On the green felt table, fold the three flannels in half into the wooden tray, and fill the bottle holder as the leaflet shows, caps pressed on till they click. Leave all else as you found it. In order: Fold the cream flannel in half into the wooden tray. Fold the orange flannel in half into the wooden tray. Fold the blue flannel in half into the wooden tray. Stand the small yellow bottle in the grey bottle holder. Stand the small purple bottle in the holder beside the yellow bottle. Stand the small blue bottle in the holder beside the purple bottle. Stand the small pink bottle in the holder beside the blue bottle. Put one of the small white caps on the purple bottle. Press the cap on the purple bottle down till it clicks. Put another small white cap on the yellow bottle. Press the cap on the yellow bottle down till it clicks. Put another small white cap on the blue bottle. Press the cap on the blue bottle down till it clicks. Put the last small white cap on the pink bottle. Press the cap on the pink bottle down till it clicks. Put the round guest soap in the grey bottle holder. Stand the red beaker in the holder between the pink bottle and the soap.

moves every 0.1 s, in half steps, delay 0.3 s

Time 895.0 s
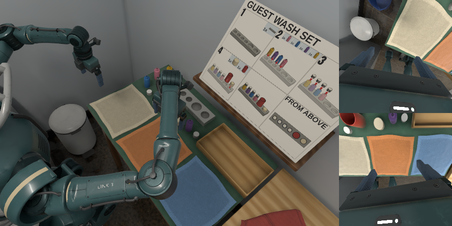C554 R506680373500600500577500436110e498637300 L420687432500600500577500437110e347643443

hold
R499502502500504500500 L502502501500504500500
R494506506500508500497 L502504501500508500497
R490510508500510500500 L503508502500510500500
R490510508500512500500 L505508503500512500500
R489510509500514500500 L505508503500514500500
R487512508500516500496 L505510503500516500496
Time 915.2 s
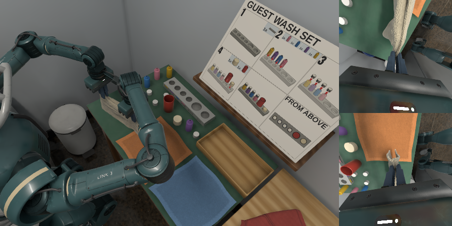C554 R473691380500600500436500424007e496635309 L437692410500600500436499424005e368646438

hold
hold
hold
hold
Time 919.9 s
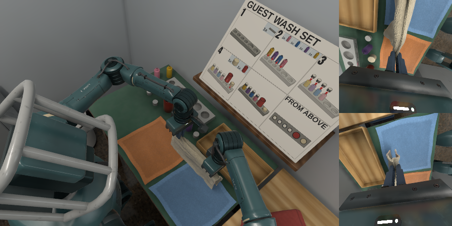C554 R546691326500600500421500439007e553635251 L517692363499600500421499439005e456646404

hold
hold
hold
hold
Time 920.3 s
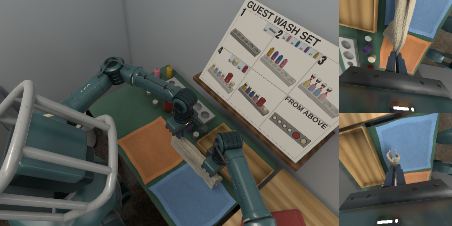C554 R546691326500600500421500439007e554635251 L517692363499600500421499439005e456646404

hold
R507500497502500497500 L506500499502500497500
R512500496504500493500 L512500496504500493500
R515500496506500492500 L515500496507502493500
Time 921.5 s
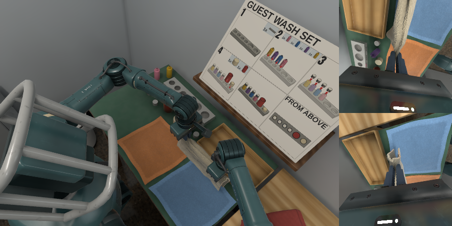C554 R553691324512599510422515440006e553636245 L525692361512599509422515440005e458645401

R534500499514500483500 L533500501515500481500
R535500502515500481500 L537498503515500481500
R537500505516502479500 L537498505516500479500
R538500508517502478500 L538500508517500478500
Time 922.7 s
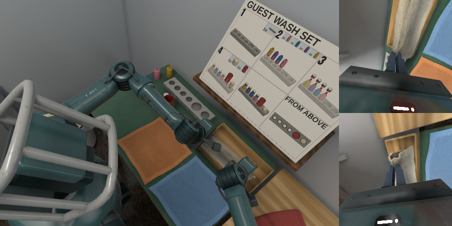C554 R578691328555572542443569456006e552644230 L549692365555572542443569456005e466643394

R535508523510500485500e506512513 L535510523509500487500
R534512525508500488500e507512519 L536514526507500490500
R536514526507500493500e507514522 L534514528506500492500
R536516526504500493500e507514522 L533516527504500493500
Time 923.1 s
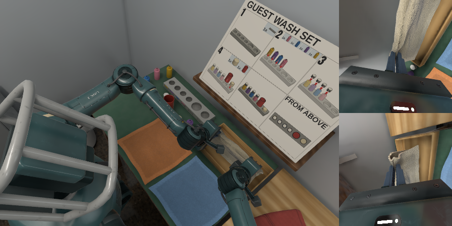C554 R586693333563561549452579463006e553647232 L557694369563561548452579463005e468646392

R534516525503500495500 L534516525504500493500
R531518525503500495500 L532518524
R531516523 L529516524502500497500
R529516522502500497500 L528516523502500497500
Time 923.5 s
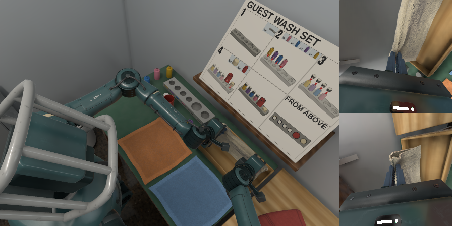C554 R592696338565556551456583465006e554649236 L564697375565557550455582465005e469648391

R527514520 L527514520502500497500
R524514518501502498500 L524514518
R522512517 L522514517
R513508509501500498500 L514508512
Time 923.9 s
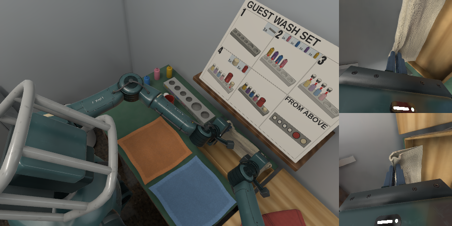C554 R600700343566554552457584467006e556652243 L571701380567554551457584467005e472653388

R505502503 L505502503501500498500
hold
R500500500 L498500499
hold
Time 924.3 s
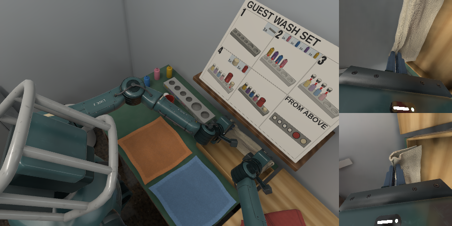C554 R603702346567553552458585467006e556654245 L575703383567553551458585467005e473655387

hold
hold
hold
hold
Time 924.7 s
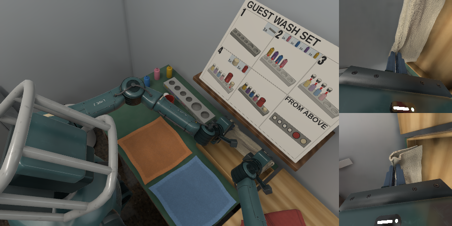C554 R603702346567553552458585467006e556654246 L574703383567553552458585467005e473655387

hold
hold
hold
hold
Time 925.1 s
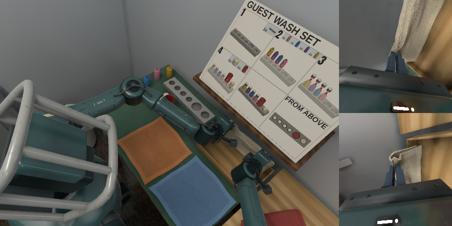C554 R603702346567553552458585467006e556654245 L574703383567553552458585467005e473655387

hold
hold
hold
hold
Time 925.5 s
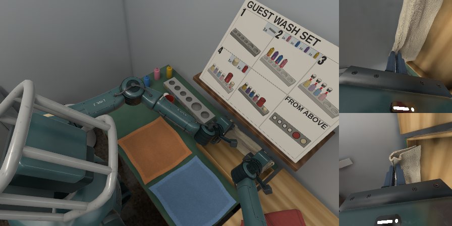C554 R603702346567553552458585467006e556654245 L574703383567553552458585467005e473655387

hold
hold
hold
hold
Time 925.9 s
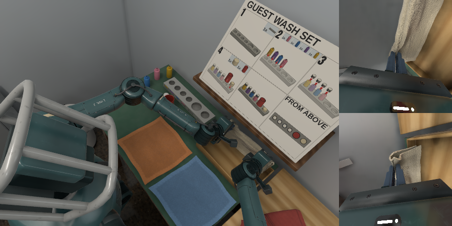C554 R603702346567553552458585467006e556654245 L574703383567553552458585467005e473655387

hold
hold
R505500503 L505500503
R510500507 L509502508
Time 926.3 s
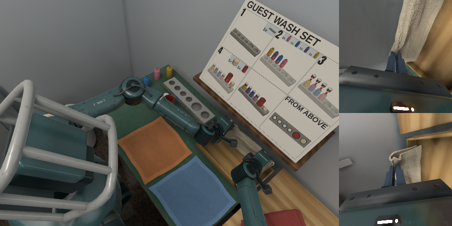C554 R603702346567553552458585467006e556654245 L574703383567553552458585467005e473655387

R511502509 L511502509
R512502508 L512502508
R510502507 L510502507503500499500
R507504507 L507504507
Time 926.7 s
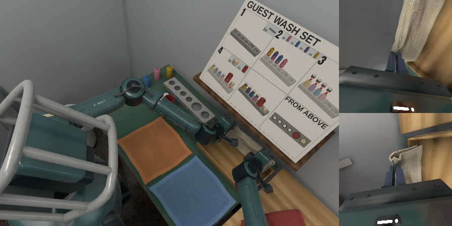C554 R604702347567553552458585467006e556654246 L576703384567553552458585467005e473655387

R506504506 L506504506
R505504503 L505504503
R501504498 L500504500500500500500
R498506496e500498500 L497506498
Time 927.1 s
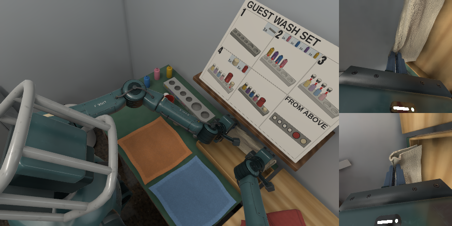C554 R606703348567553552458585467006e556654249 L578704385567553552458585468005e474657385

R493508493e499496497 L492508494
R488508492e500500493 L487508491499500502500e496494502
R484508487 L483508489
R483510486499502502500 L482508488
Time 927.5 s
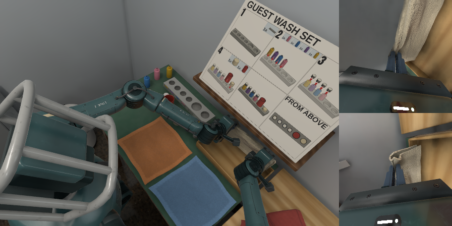C554 R605705348567553552458585467006e556654249 L577706385567553552458585468005e474658385

R483516486 L482516488499498502500
R484512487499500502500 L483514489498498503500
R483514486498500503500 L484514487498500503500
R483516486497500505500 L483516486497500505500
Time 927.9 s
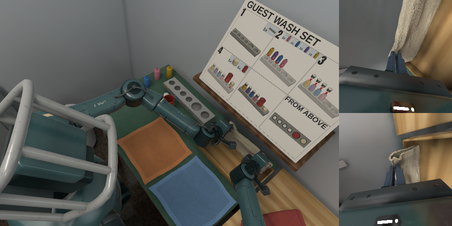C554 R602707346567554551457584467006e556655247 L574708382567554552457584467005e473657386

R483518486496500507500 L483518486496500507500
R483518486494500508500 L483518486494500508500
R483518486493500507500 L482516488494500508500
R484516487493500507500 L483516489493500507500
